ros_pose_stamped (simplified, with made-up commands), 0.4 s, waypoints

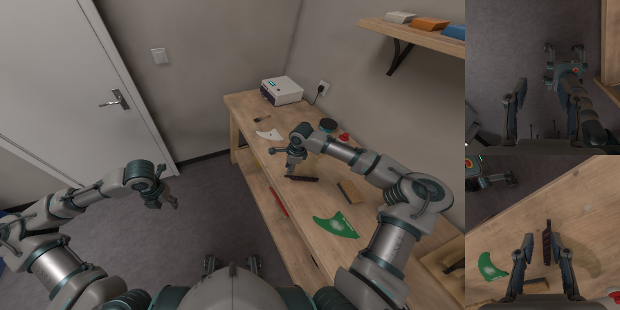R 522 -264 975, -1 -8 -100, 99 -12 0, 30. L 337 247 1009, 0 0 -100, -1 -100 0, 50. Base. Head 0 51. Camera 121 0 1584, 62 0 -78, 0 -100 0
right_pose: {position: {x: 0.5221, y: -0.2644, z: 0.9752}, orientation: {x: 0.746, y: 0.665, z: -0.029, w: 0.026}}
right_gripper: {position: 0.0298}
left_pose: {position: {x: 0.3373, y: 0.2467, z: 1.0085}, orientation: {x: -1.000, y: 0.003, z: -0.001, w: 0.001}}
left_gripper: {position: 0.0502}
base: {forward: 0.0000, left: 0.0000, turn_left: 0.000}
head: {pan: 0.000, tilt: 0.895}

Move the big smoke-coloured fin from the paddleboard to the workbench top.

right_pose: {position: {x: 0.4940, y: -0.2321, z: 1.0283}, orientation: {x: 0.746, y: 0.665, z: -0.031, w: 0.025}}
left_pose: {position: {x: 0.3369, y: 0.2471, z: 1.0085}, orientation: {x: -1.000, y: 0.003, z: -0.001, w: 0.001}}
base: {forward: 0.0002, left: 0.0000, turn_left: 0.000}
